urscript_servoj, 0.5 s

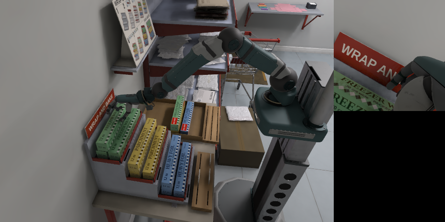R joints -16 49 85 -24 17, 796 239 1182, 49 32 -81, 86 1 52, 33, tips 15 13 124, 15 79 126, 6 43 74. Torso joints 829. Base. Camera 407 986 1845, 15 -77 -62, -98 -19 -1
servoj([-0.2821, 0.8578, 1.4769, -0.4190, 0.2964])
rq_move(167)
set_thumb([0.015, 0.013, 0.124])
set_index([0.015, 0.079, 0.126])
set_middle([0.006, 0.043, 0.074])
set_torso([0.829])
set_base([0.000, 0.000, 0.0000])

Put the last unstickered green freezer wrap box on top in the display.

servoj([-0.3073, 0.8737, 1.4570, -0.4233, 0.3299])
rq_move(170)
set_thumb([0.015, 0.014, 0.124])
set_base([0.000, 0.000, 0.0002])
